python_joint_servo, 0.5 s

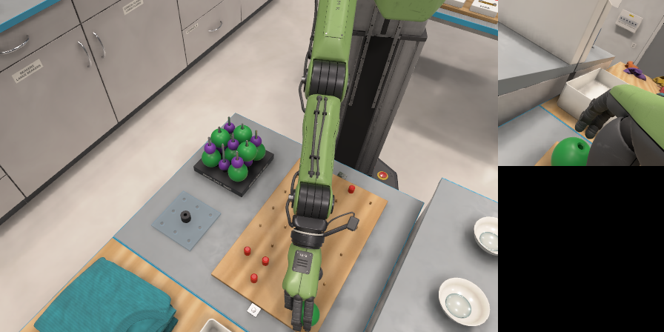R joints 48 1 34 -29 13, 776 -162 43, 29 12 -95, 95 -19 26, 58, tips 15 10 124, 24 84 125, 6 83 125, -10 40 66. Torso joints 739. Base. Camera 1052 -234 843, -61 -10 -79, -16 99 0
arm.servo_j([0.843, 0.019, 0.586, -0.505, 0.229])
arm.gripper.move(0.058)
arm.move_thumb(0.015, 0.010, 0.124)
arm.move_index(0.024, 0.084, 0.125)
arm.move_middle(0.006, 0.083, 0.125)
arm.move_ring(-0.010, 0.040, 0.066)
torso.move(0.739)
base.move(0.000, 0.000, 0.000)

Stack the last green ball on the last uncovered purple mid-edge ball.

arm.servo_j([0.881, 0.018, 0.457, -0.413, 0.228])
arm.gripper.move(0.048)
arm.move_thumb(0.015, 0.016, 0.124)
arm.move_index(0.024, 0.077, 0.126)
arm.move_middle(0.006, 0.077, 0.125)
arm.move_ring(-0.011, 0.040, 0.066)
